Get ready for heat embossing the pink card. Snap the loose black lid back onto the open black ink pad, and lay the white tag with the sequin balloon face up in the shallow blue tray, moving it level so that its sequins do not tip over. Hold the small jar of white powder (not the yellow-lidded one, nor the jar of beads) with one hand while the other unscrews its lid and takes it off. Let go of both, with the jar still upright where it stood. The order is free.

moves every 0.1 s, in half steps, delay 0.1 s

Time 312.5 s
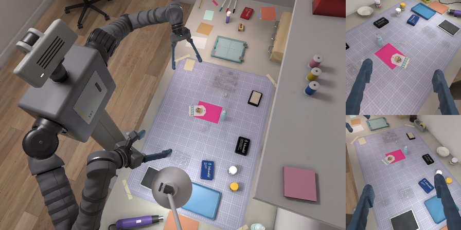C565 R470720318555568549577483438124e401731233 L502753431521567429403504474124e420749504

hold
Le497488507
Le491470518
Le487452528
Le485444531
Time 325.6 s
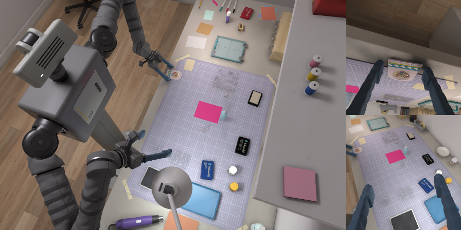C565 R470720318555568549577483438124e401731233 L477813461555582489519500598082e421694517

L506504499501498498481
hold
hold
hold
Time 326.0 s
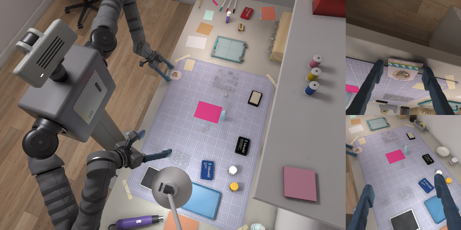C565 R470720318555568549577483438124e401731233 L477813461556582489519500598079e422694517

hold
hold
hold
L506492499
L511480499
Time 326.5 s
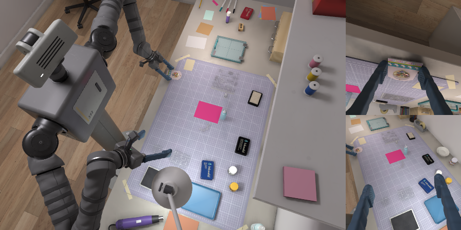C565 R470720318555568549577483438124e401731233 L477813461556582489519500598065e422694517

L528468491
L549466483
L581468470
L605474459
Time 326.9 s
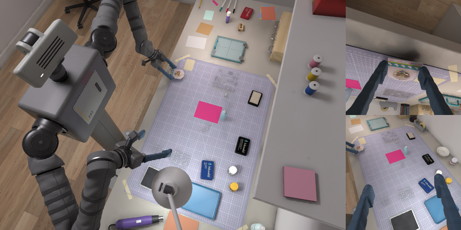C565 R470720318555568549577483438124e401731233 L483808459556582490519499598065e422693517

L616476442
L612480426498502499500
L591482404
L566486386500504500500
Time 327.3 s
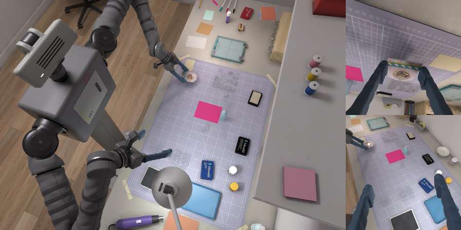C565 R470720318555568549577483438124e401731233 L502805449556582489519500598065e433698515

L539490369501506498500
L519494361501506498500
L506498359498506499500
L503498359498506499500e608566423
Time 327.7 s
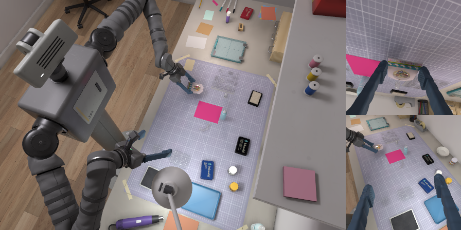C565 R470720318555568549577483438124e401731233 L508803427556582488522499598065e450710508

L502498360500506500500
L502498360500506500500
L502498360500506500500
L503498359500506500500
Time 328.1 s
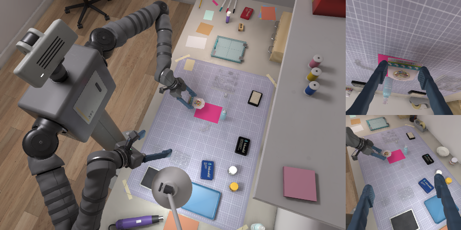C565 R470720318555568549577483438124e401731233 L509803403555582486526500597065e469721493

L503498359500506500500e582548376
L503498359500506500500e574540370
L503498359500506500500e564534369
L503498359498506499500e553532368
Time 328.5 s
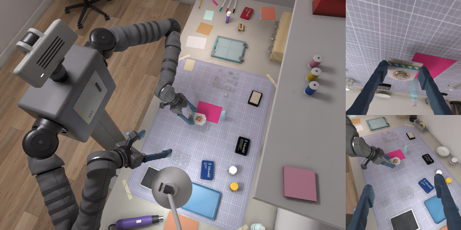C565 R470720318555568549577483438124e401731233 L509803378555582484529499596065e483730473

L502498360498506499500
L502498360498506499500
L501498359500506500500
L502498358499506502500e520512367
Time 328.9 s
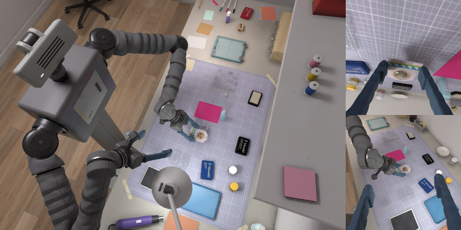C565 R470720318555568549577483438124e401731233 L510802354555582482532499595065e491736449

L503496359500506500500
L502496360500508500500
L502498360
L502498360497506500500e488502375
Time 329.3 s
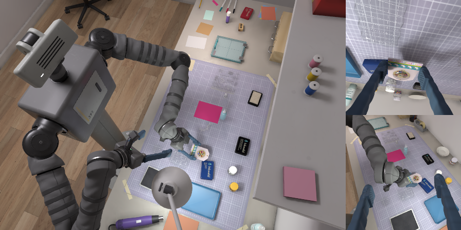C565 R470720318555568549577483438124e401731233 L510802330554582481535499594065e494738426

L503498359497506500500e482498375
L503496359498508499500e474494376
L502498360498508499500e466494377
L502498360498508499500e457492378
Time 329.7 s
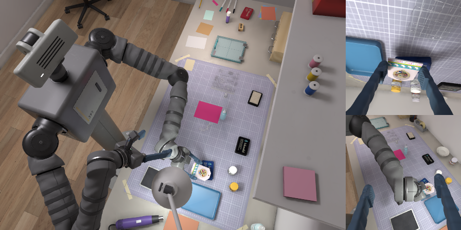C565 R470720318555568549577483438124e401731233 L511802305553582479538499592065e491738404

L503498369e452490384
L503498379498506499500e449488392
L503498407
L502498437
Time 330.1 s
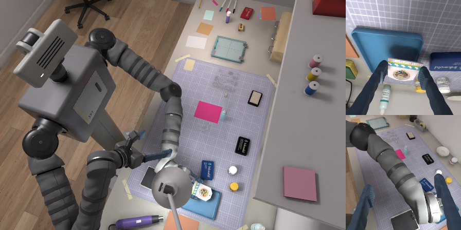C565 R470720318555568549577483438124e401731233 L511802283552582477541499591065e483736382

L502500468497502500500
L503500487
hold
hold
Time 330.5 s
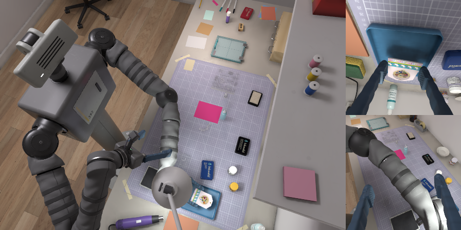C565 R470720318555568549577483438124e401731233 L511801277552582476542500591065e478735375

hold
L497508500
L496518499
L496532499
L496542499500500497500
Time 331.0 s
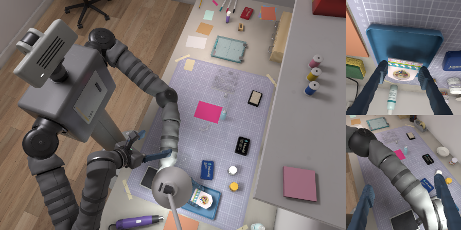C565 R470720318555568549577483438124e401731233 L511803277552582476542500591065e478736375

L496544499
L497536500
L500526500
L502518501
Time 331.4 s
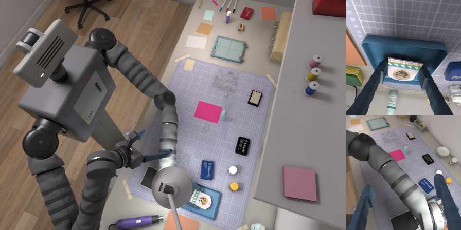C565 R470720318555568549577483438124e401731233 L510809277553582476542500591065e475739374

hold
L500504500500500500511
hold
hold
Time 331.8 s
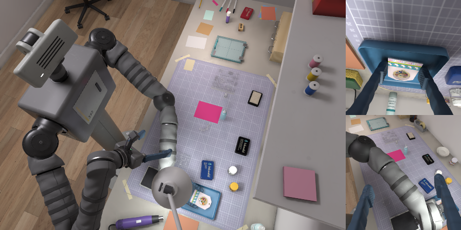C565 R470720318555568549577483438124e401731233 L510811277553582476542500591065e475740374

hold
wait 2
L501490498
L498474499
L489450504e521476509
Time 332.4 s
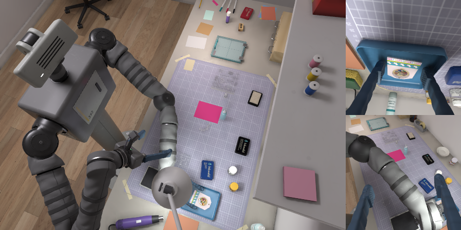C565 R470720318555568549577484438124e401731233 L510811277552582476542500591076e475740374

L480436515500500500540
L484432539
L498438563
L533460583502498501500
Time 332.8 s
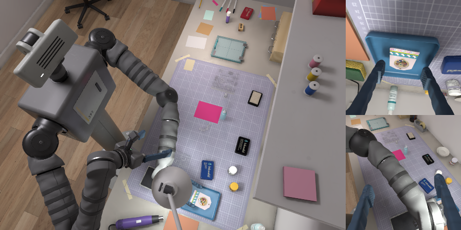C565 R470720318555568549577484438124e401731233 L508802279553581475543500591079e479736377

L567482592502496501500e552490588
L591500597502494501500e547490592
L599506598e541490592
L599506598500496500500e536492593
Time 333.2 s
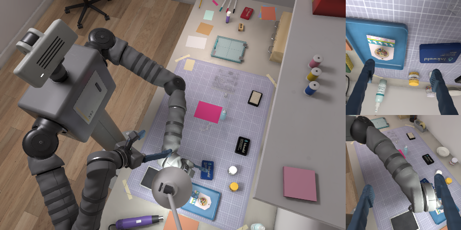C565 R470720318555567550577484438124e401731233 L516797294553582477541500591116e488734392

L600504596500496500500e530492591
L600504596500496500500e525492587
L600506596500496500500e519490582
L600506596500496500500
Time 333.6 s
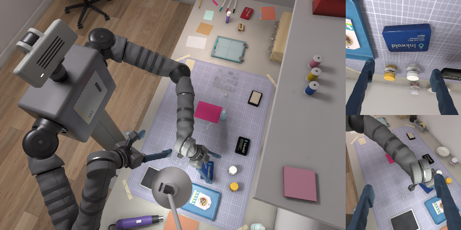C565 R470720318555567549577484438124e401731233 L534798310553582478539500592116e494733408

L600506596500496500500
L600504596500496500500
L598506595500496500500
L594504591500496500500e504488555
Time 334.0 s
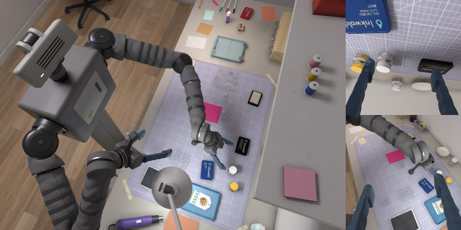C565 R470720318555568549577483438124e401731233 L551799327554582479537500593116e496732421

L584504583e505486545
L567502564
L544502544500498500500
L522502520
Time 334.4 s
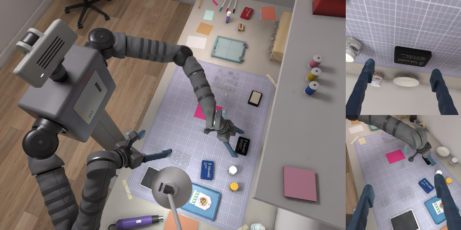C565 R470720318555568549577483438124e401731233 L566800341554582480535500594116e497730429

hold
hold
hold
L507510498
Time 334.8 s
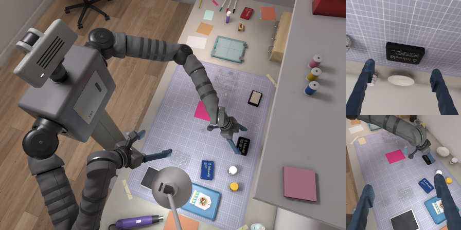C565 R470720318555568549577483438124e401731233 L569800344554582480535500594116e497730430

L514520496
L522534492
L526544490500498500500
L523546490
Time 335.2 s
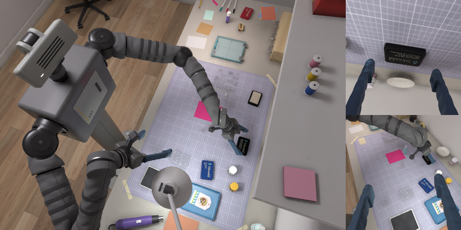C565 R470720318555568549577483438124e401731233 L571804343554582480535500594116e496731428

L518542494
L510536498
L504530498
hold
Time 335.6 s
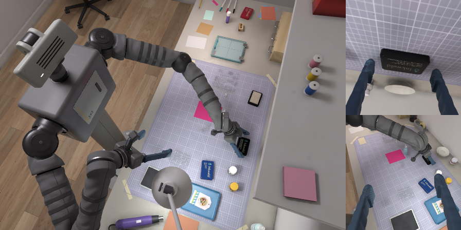C565 R470720318555568549577483438124e401731233 L574811342554582481534500594116e495734422

L501508498
L502502501
L500502500501500498460
L500500500501500498460
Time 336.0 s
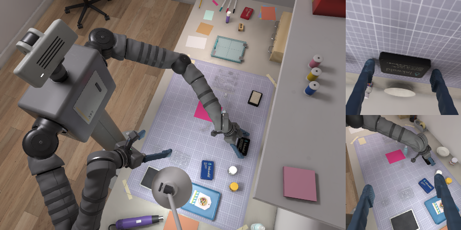C565 R470720318555568549577483438124e401731233 L575812342554582481534500594116e495736421

L500500500500500500460
hold
L500500500500500500460
L500500500500500500490
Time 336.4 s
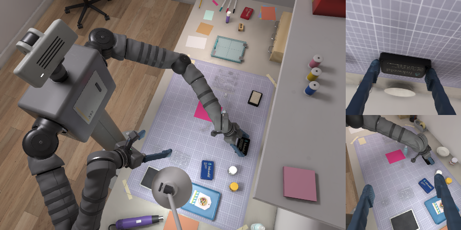C565 R470720318555568549577483438124e401731233 L574812342554582481534500594094e495736421

L500500500500500500490
L500500500500500500490
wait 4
L497486500
L496472505
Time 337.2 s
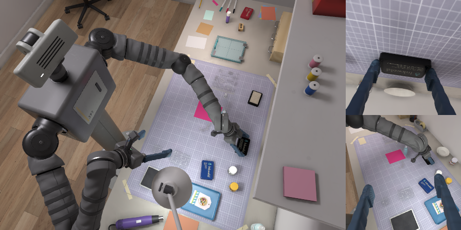C565 R470720318555568549577484438124e401731233 L575813342554582481534499594094e495736421

L499448517
L504434537e513462554
L516432569500502500500e512458577
L528444599499504502500e506460595
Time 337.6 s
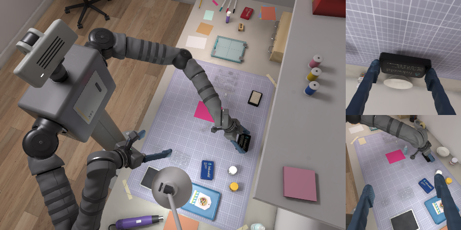C565 R470720318555568549577484438124e401731233 L575804346555581481534499594094e496733426

L536460621499506502500
L539468629
L541476631500504500500
L543484632500504500500
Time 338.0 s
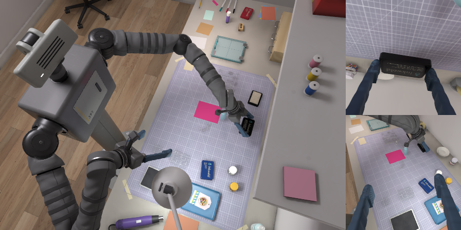C565 R470720318555567550577484438124e401731233 L580797366554582479537500593094e496727443

L544494633500504500500
L543502635500504500500e480488569
L543512635500504500500e481492559
L541520634501504498500
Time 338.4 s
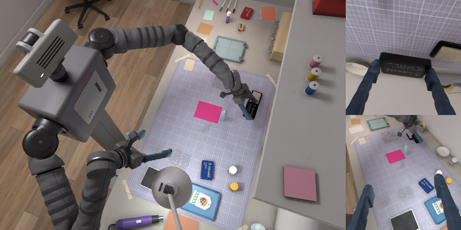C565 R470720318555568549577484438124e401731233 L588795389553582477539500592094e493725457

L540526625500504500500
L535526613501504498500
L526522585
L518518561
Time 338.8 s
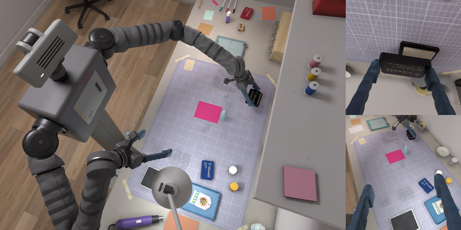C565 R470720318555568549577483438124e401731233 L595800410552582476541500591094e490725464

L512510530
L506504512
hold
hold
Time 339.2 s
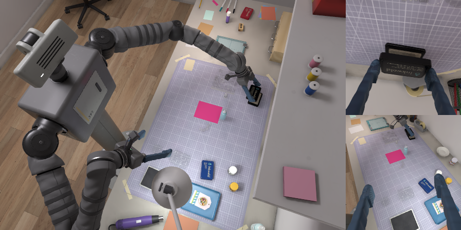C565 R470720318555568549577483438124e401731233 L597801415553581476542499591094e489726465

L507510498500502500500
L513520493499502502500
L523532488
L526536487
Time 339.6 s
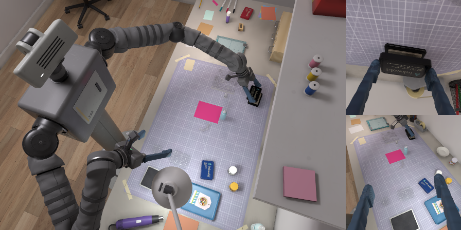C565 R470720318555568549577483438124e401731233 L598803415552582475543500591094e489727463

L522532489502500501500
L512528494
L504522498
L500520500
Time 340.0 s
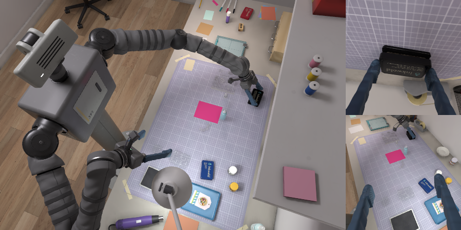C565 R470720318555568549577483438124e401731233 L601809413551582476543500590094e492731455

L501516498
L501512498
L503512500
L503516500
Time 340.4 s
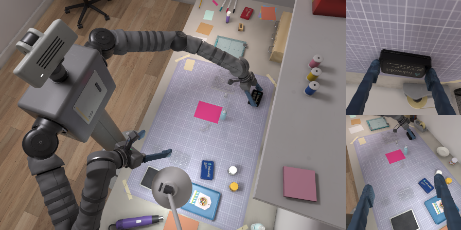C565 R470720318555568549577483438124e401731233 L601811413552582476543500590094e492732453

L503518500
L504522498
L504524498
L506526499
